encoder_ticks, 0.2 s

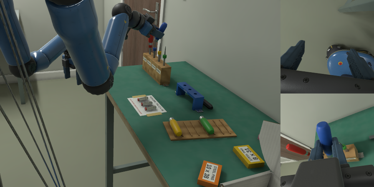R joints -32 26 100 -36 -73 55, 676 14 1056, 89 -10 -44, -28 -89 -36, 24. L joints 23 9 96 1 -103 159, 469 376 776, 4 0 -100, 2 -100 0, 94. Torso joints 640. Base. Camera -262 -765 1347, 66 61 -43, 70 -72 5
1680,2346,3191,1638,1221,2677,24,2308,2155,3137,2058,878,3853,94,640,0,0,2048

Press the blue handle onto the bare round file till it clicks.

1628,2393,3061,1519,1296,2672,0,2308,2155,3136,2058,878,3853,94,640,0,0,2048
